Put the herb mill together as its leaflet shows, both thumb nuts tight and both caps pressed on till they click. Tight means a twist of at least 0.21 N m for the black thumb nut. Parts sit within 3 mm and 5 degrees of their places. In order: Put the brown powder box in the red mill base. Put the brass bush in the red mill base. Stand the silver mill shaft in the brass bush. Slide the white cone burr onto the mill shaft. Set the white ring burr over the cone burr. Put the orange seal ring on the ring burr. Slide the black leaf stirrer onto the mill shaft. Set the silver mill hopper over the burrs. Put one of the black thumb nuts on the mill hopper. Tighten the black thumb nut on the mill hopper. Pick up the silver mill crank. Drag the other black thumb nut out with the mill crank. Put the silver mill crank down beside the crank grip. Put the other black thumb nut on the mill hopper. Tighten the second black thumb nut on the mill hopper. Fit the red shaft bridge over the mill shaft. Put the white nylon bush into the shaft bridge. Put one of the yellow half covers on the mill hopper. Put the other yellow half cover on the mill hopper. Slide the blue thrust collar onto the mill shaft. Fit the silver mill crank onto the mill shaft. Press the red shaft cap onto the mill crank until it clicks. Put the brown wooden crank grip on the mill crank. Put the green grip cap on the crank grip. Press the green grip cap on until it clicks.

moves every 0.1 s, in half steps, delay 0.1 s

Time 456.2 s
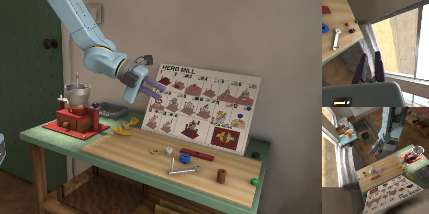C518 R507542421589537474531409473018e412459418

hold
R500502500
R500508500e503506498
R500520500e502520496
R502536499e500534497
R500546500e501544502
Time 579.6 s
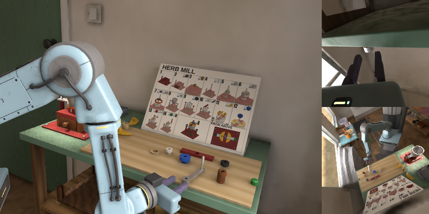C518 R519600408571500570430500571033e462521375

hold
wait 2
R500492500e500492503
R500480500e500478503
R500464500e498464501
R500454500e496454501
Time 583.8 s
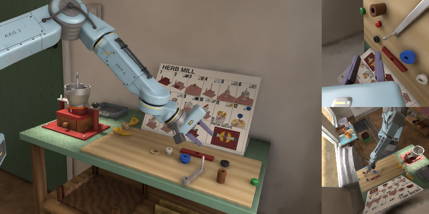C518 R540584432576565498435575486036e437499442

R534522503448482520500
R532518504451478521500
R530516503454472521500
R528518504455468523500
R525516504458464523500
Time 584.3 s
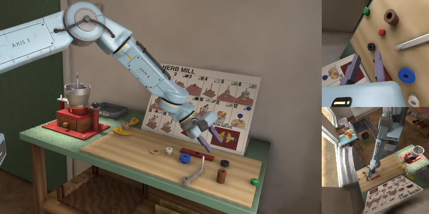C518 R549589434565573479431544442036e451502428

R521514505461462521500
R520510503462462520500
R518510504465466520500
R512506503475474516500
R507502503483482510500
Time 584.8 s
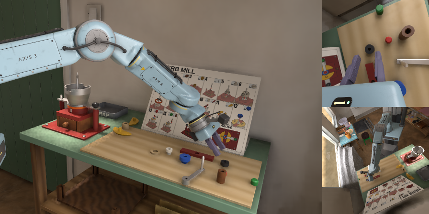C518 R554593435558577473451506413036e459512421

hold
hold
R500500500
hold
R503504500
R511510495
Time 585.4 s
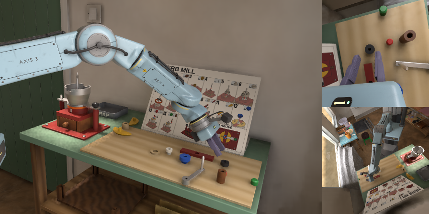C518 R555593435557577472456500410036e460514420

R519520492
R519530492
R516532495499498498500
R510524500
R504514502500500500500
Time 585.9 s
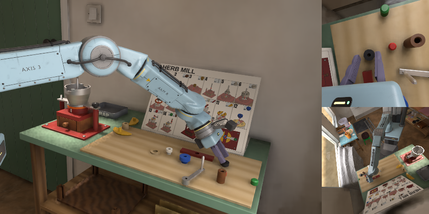C518 R559599433558577472456500410036e463521419

hold
hold
R501500502500500500464
hold
R500500500
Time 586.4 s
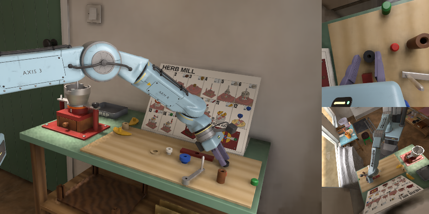C518 R559601434558577472456500410035e463524419

hold
hold
hold
R498482501
R492462503
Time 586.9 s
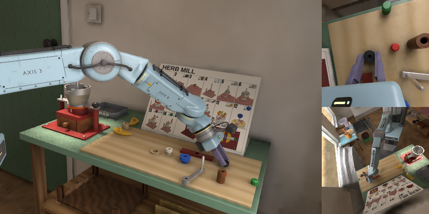C518 R559601433557577472456500410027e464524419

R470446509
R445442515
R425440522
R414444525
R410446526
